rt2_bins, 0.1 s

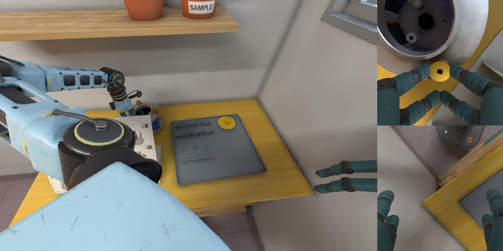R 402 -98 1161, 0 0 -100, -29 96 0, 112, tips 19 -66 131, 19 66 131, -19 66 131, -19 -66 131. L 201 606 942, 0 0 -100, -6 -100 0, 18, tips 19 17 130, 19 -18 131, -19 -5 127, -19 5 127. Base. Head 49 50. Camera 102 60 1466, 42 49 -77, 76 -65 0

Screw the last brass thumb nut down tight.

0 128 128 128 128 128 128 0 128 128 128 128 128 128 128 128 128 128 128 128 128 128 128 128 128 123 247 128 128 128 128 128 128 128 128 128 128 128 128 128 128 128 128 128
